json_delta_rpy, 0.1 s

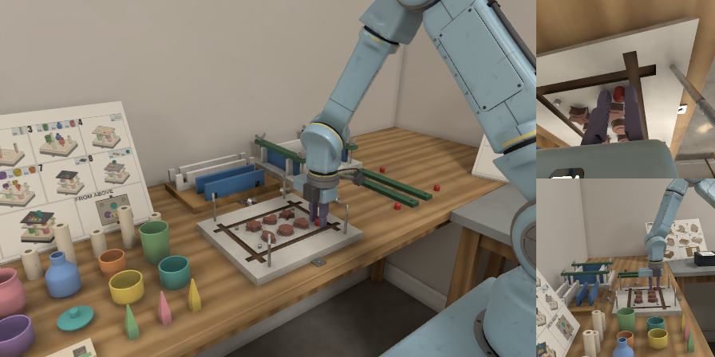R 502 -1 834, 0 0 -100, -100 -1 0, 19. Camera -42 525 1251, 75 -53 -39, -58 -82 -1

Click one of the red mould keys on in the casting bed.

{"arm": {"grip": 0.41}}
